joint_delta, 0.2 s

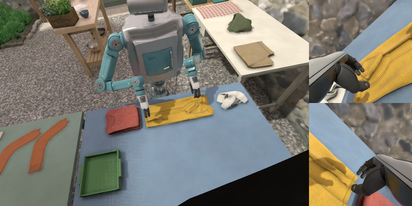R joints 21 38 -50 134 -2 -90 63, 393 -164 83, 11 -1 -99, 99 -7 11, 30, tips 15 24 125, 21 69 125, 4 70 125. L joints -8 25 -26 143 -12 -85 39, 342 188 81, 11 1 -99, -99 -7 -11, 30, tips 15 -24 125, 21 -69 125, 4 -70 125. Torso joints 336. Base. Camera 977 -149 938, -60 5 -80, 23 97 -12

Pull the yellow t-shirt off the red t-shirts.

R502500500501502498500501t500500500i500500500m501501500 L501499500502500496499501t500500500i500500500m500500500 B500500500
